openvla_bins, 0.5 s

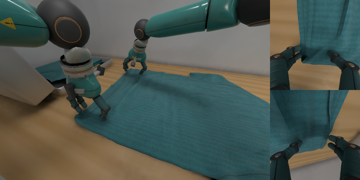R -6 -118 572, -17 48 86, -95 -30 -1, 72, tips 0 -45 146, 12 44 147, -12 44 147. L -140 71 313, -10 76 64, 92 32 -24, 69, tips 0 43 146, 12 -44 147, -12 -44 147. Base. Head -25 35. Camera 261, 0 -82 -57

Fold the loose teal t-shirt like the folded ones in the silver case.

123 128 130 128 128 128 146 128 128 128 128 128 128 128 128 128 122 127 130 128 128 128 146 128 130 127 128 128 128 128 128 128 128 128 128 128 128
